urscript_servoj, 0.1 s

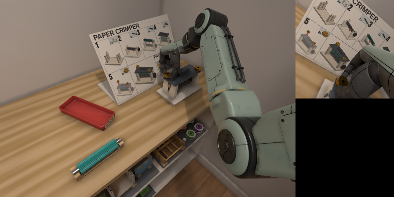R joints 3 19 92 20 -80 -32, 679 53 123, 0 0 -100, 86 51 0, 11, tips 20 35 148, 21 76 150, 8 53 85, -14 49 75. Torso joints 740. Base. Camera 123 191 513, 72 -7 -69, -8 -100 2
servoj([0.0526, 0.3393, 1.6019, 0.3472, -1.3889, -0.5544])
rq_move(231)
set_thumb([0.020, 0.035, 0.148])
set_index([0.021, 0.076, 0.150])
set_middle([0.008, 0.053, 0.085])
set_ring([-0.014, 0.049, 0.075])
set_torso([0.740])
set_base([0.000, 0.000, 0.0000])

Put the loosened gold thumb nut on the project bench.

servoj([0.0799, 0.3756, 1.5480, 0.4401, -1.4387, -0.7234])
rq_move(255)
set_thumb([0.021, 0.045, 0.146])
set_index([0.023, 0.064, 0.147])
set_middle([0.008, 0.053, 0.081])
set_ring([-0.014, 0.049, 0.072])
set_base([0.000, 0.000, -0.0001])
